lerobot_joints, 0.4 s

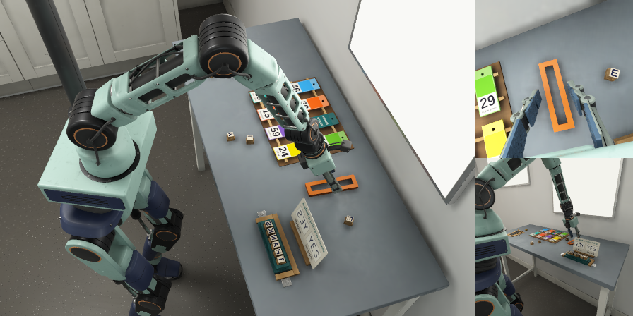R joints -8 49 7 105 -61 2 53, 610 147 48, 41 14 -90, 33 -94 0, 56. Torso joints 433. Base. Camera 448 -629 1199, -9 57 -82, 99 14 0
{"j1.pos": -7.8, "j2.pos": 49.0, "j3.pos": 6.6, "j4.pos": 105.0, "j5.pos": -61.4, "j6.pos": 1.9, "j7.pos": 52.5, "grip.pos": 41, "t1.pos": 433.1, "forward.pos": 0.0, "left.pos": 0.0, "turn_left.pos": 0.0}

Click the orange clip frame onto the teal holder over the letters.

{"j1.pos": -11.9, "j2.pos": 51.6, "j3.pos": 1.0, "j4.pos": 104.2, "j5.pos": -60.1, "j6.pos": -2.9, "j7.pos": 53.2, "grip.pos": 41, "t1.pos": 433.2, "forward.pos": -0.2, "left.pos": 0.0, "turn_left.pos": 0.0}
